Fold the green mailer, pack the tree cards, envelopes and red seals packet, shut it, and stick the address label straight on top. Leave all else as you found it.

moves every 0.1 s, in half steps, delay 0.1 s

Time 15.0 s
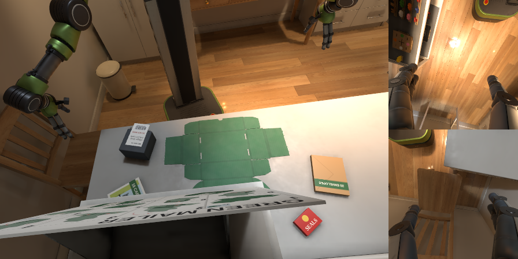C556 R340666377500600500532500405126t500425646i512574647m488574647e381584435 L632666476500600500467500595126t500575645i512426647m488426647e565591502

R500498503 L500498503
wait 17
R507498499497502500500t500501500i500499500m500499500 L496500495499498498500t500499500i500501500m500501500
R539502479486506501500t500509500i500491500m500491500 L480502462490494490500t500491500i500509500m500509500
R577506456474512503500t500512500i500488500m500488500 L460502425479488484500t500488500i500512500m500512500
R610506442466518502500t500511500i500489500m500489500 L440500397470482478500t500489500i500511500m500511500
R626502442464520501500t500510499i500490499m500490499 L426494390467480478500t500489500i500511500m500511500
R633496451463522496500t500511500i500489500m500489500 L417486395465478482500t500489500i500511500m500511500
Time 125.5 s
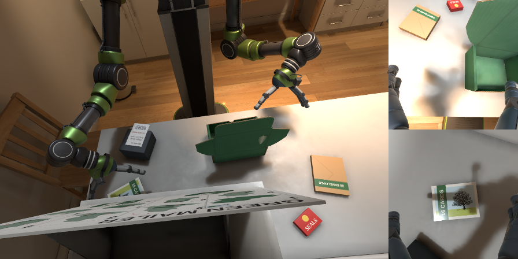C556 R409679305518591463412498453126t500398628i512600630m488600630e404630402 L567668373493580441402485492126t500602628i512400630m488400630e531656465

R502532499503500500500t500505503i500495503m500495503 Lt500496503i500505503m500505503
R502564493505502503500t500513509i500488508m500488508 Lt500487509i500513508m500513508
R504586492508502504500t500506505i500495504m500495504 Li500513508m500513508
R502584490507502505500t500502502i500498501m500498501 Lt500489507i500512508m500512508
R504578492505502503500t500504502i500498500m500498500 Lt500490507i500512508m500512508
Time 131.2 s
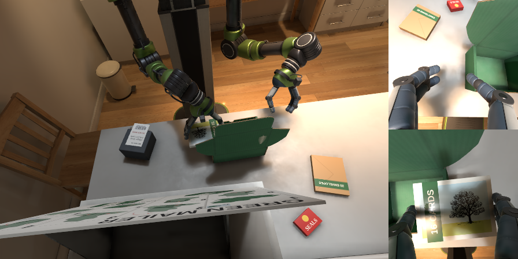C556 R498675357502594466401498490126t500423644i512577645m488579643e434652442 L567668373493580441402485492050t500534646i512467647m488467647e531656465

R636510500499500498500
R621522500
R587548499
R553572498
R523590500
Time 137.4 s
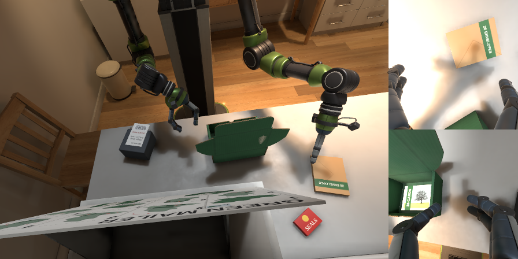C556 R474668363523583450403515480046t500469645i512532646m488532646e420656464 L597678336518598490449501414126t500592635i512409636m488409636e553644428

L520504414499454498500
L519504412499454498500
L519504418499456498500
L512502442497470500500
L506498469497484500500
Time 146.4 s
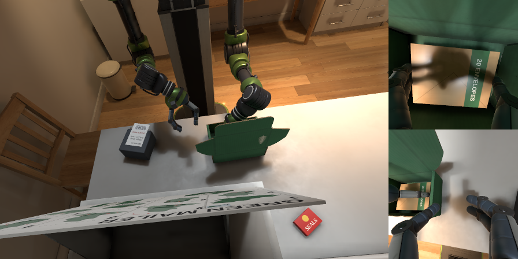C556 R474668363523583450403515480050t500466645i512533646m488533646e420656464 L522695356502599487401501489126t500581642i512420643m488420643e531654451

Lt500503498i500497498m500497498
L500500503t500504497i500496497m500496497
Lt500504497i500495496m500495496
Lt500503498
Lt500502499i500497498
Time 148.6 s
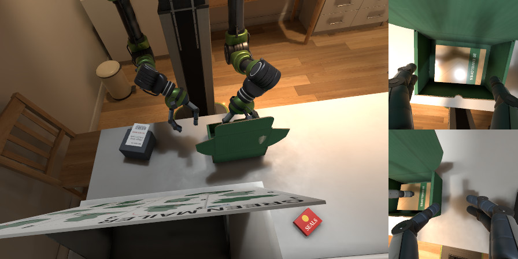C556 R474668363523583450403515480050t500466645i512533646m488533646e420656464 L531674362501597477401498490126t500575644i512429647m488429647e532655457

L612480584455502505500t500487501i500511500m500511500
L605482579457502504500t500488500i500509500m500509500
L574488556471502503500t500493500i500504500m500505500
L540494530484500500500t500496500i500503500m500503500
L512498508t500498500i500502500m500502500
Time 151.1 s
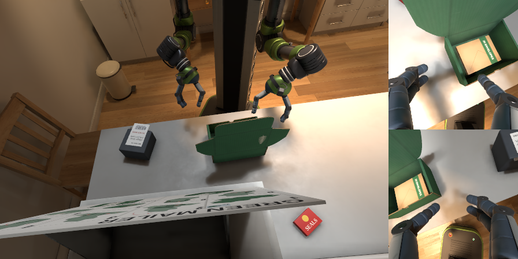C556 R477668389499583445404515524050t500466645i512533646m488533646e471656504 L554670370476586455407493536094t500556645i512445646m488445646e571655467

hold
hold
hold
hold
hold
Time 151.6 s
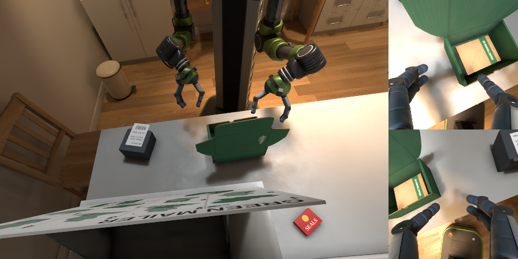C556 R477668389499583445404515524050t500466645i512533646m488533646e471656504 L554670370476586455407492536094t500556645i512445646m488445646e571655467

hold
hold
hold
L506498501500498500500
L525500493500486497500
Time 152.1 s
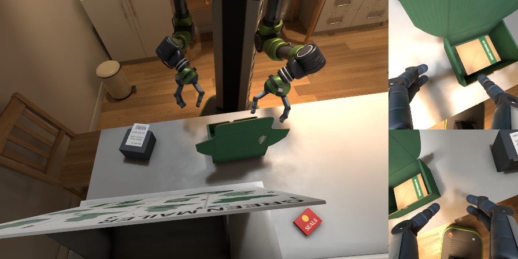C556 R477668389499583445404515524050t500466645i512533646m488533646e471656504 L554670369476586456407493536094t500556645i512445646m488445646e571655467

L549502484502470496500
L569504477503460495500
L578506475505456493500
L578504475504454492500
L578504475504454492500
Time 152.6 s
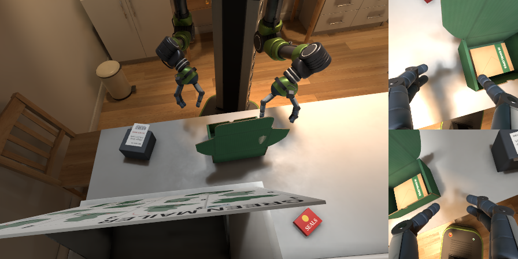C556 R477668389499583445404515524050t500466645i512533646m488533646e471656504 L566671365489588454401495515095t500556645i512445646m488444646e570655466

L578504475504454492500
L577504471504454492500
L571504461504456492500
L562506447502460493500
L546508424501466494500
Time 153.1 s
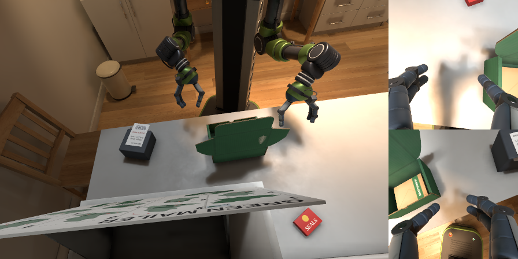C556 R477668389499583445404515524050t500466645i512533646m488533646e471656504 L582672359508589456402500482095t500556645i512445646m488444646e571656461

L533508401499470496500
L520508381497474497500
L512508369499476498500
L504510365497480500500
L497510366497480500500
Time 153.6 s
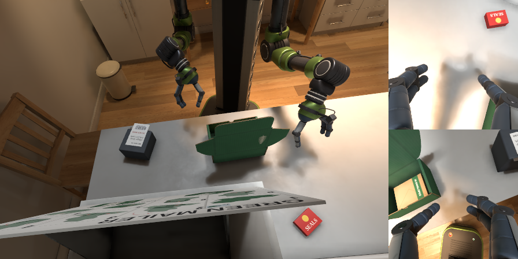C556 R477668389499583445404515524050t500466645i512533646m488533646e471656504 L589675336519589459408502462095t500556645i512445646m488444646e576654442

L484510369497482500500
L470510370497484500500
L455512372497486500500
L446512373496488498500
L442512374496488498500
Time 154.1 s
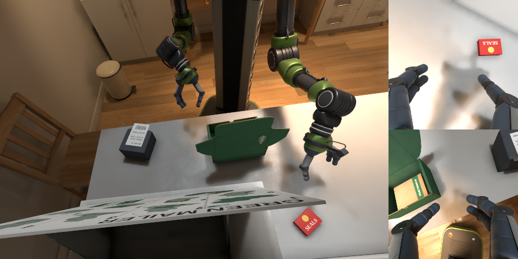C556 R477668389499583445404515524050t500466645i512533646m488533646e471656504 L584678308524589462413502450095t500556645i512445646m488444646e576647420

L441512376497488500500
L441512376497488500500
L443512382497488500500
L459508417
L476502458
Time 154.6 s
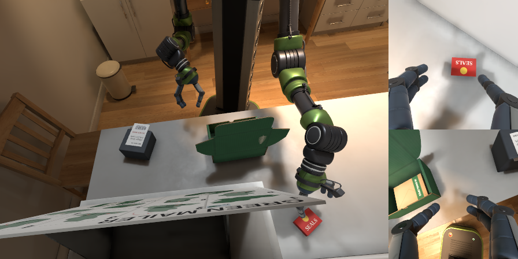C556 R477668389499583445404515524050t500466645i512533646m488533646e471656504 L573681281529588463418503442095t500556645i512445646m488444646e571633397

L492498491
hold
hold
hold
L503528495504498502500
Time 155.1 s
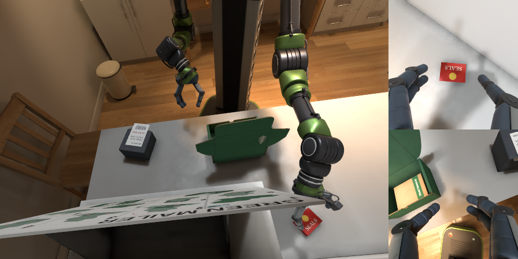C556 R477668390499583445404515524050t500466645i512533646m488533646e471656504 L571681278529588463419502442095t500556645i512445646m488444646e571631396

L507556489505496503500
L510574487507496505500
L510574490505496506500
L508568494504498505500
L506560498504500505500
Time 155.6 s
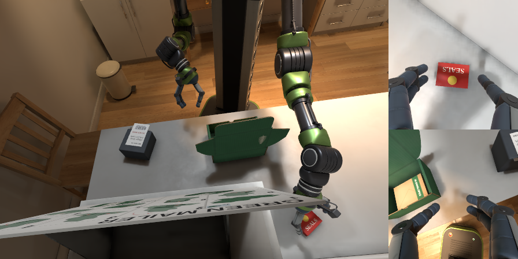C556 R477668389499583445404515524050t500466645i512533646m488533646e471656504 L573693276527590467420502440095t500556645i512445646m488444646e572625389

L503540500503500503500
hold
Lm500501501
hold
Lm500502501
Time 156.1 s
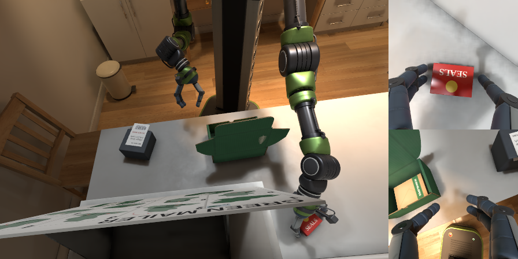C556 R477668390499583445404515524050t500466645i512533646m488533646e471656504 L573699275527591469420503440095t500556645i512445646m488443646e572619385

Lm500502502
hold
Lm500503502
hold
R502500499
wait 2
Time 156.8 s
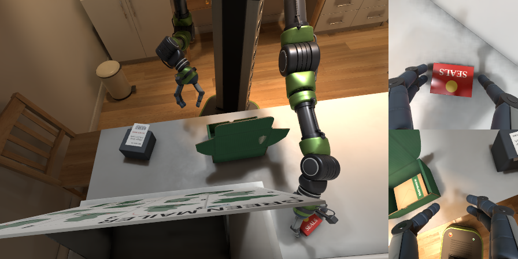C556 R477668389499583445404515524050t500466645i512533646m488533646e471656504 L573699275527591469420503440095t500556645i512445646m488444646e572619385

Lm500503501
R501498502
Lm500504501
Lt500491500i500509500m500509500
Lt500487500i500513500m500513500
Lt500488500i500512500
Lt500488500i500512500m500515501
Lt500499500i500501500
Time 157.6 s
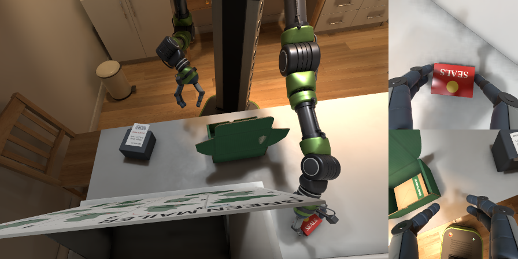C556 R477668389499583445404515524050t500466645i512533646m488533646e471656504 L574699275527591469420503440078t500545645i512456646m488445645e572619385

Lt500501500m500515501
Lt500501500
hold
Lm500515501
hold
Lt500497500i500502500m500505501
Lt500493500i500505500m500507502
Lt500490500i500508500m500510502
Lt500491499m500511501
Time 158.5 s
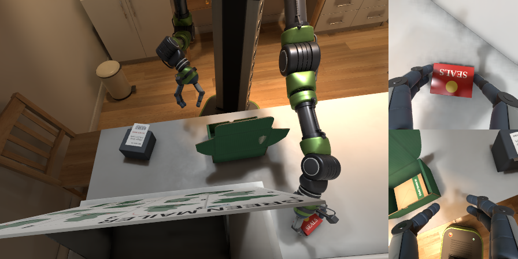C556 R477668389499583445404515524050t500466645i512533646m488533646e471656504 L574699275527591469420503440077t500544645i512455646m488446645e572619385

Li500509500m500513501
Li500510499
Li500512499
hold
hold
L493470508
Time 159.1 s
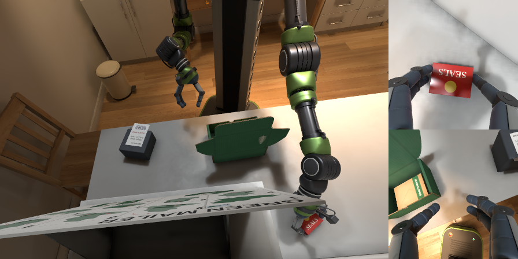C556 R477668389499583445404515524050t500466645i512533646m488533646e471656504 L574699275527591469420504440074t500542645i512455646m488446645e572619385

L490434516
L490402523
L495394535t500492499
L507410556500504500500
L520432579500506500500
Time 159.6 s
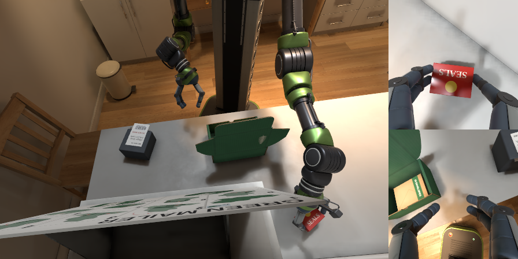C556 R477668389499583445404515524050t500466645i512533646m488533646e471656504 L572685279526591468420502440070t500542645i512456646m488454647e572631395

L539458602500510500500
L551474621500512500500
L557484631500514500500
L560488637499514498500
L555490638500514497500
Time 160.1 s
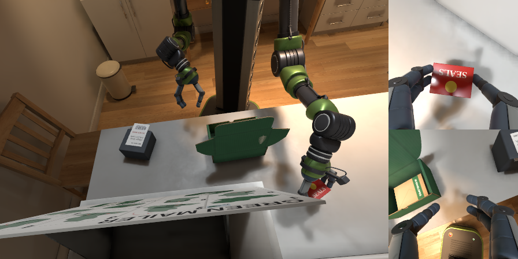C556 R477668389499583445404515524050t500466645i512533646m488533646e471656504 L581677301523591465415501447070t500542645i512455646m488454647e576645416

L548490639500516497500
L534488640502518499500
L518488643500520500500
L505488646500520500500
L495488646500522500500
